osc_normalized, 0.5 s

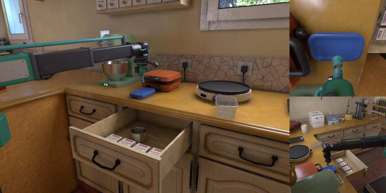R 204 895 270, 0 0 -100, 23 -97 0, 40. Camera 838 -30 523, -53 79 -29, 83 55 -2

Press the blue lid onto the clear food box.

[-0.019, 0.023, -0.305, 0.000, 0.000, 0.000, 1.00]
